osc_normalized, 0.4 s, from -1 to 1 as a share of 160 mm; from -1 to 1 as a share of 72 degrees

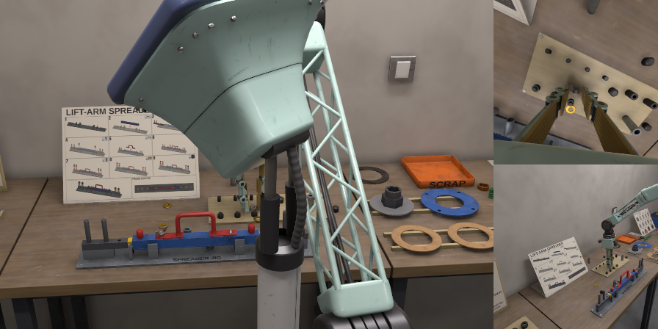R 801 -279 26, -8 1 -100, -19 -98 0, 35. Base. Camera -490 549 869, 77 -48 -42, -53 -85 0

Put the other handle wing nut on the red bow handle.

[-0.201, 0.190, 0.235, -0.004, 0.005, -0.204, 0.99, -0.002, 0.001, 0.000]
